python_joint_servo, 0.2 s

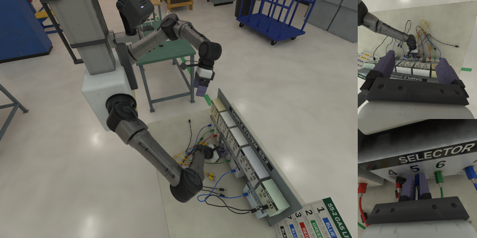R joints 52 54 -101 104 -22 -53 -70, 521 -296 87, 87 0 -49, 0 -100 0, 13. L joints 117 -3 -97 79 140 -79 64, 399 -165 523, -34 -21 -91, 17 94 -28, 94. Torso joints 510. Base. Camera 175 -768 1033, 13 66 -74, 96 -26 -6
right.servo_j([0.913, 0.944, -1.766, 1.808, -0.379, -0.928, -1.217])
right.gripper.move(0.013)
left.servo_j([2.041, -0.044, -1.696, 1.388, 2.450, -1.380, 1.120])
left.gripper.move(0.094)
torso.move(0.510)
base.move(0.000, 0.000, 0.000)

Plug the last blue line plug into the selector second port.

right.servo_j([0.925, 0.930, -1.755, 1.781, -0.386, -0.916, -1.214])
right.gripper.move(0.000)
left.servo_j([2.041, -0.046, -1.696, 1.376, 2.448, -1.386, 1.114])
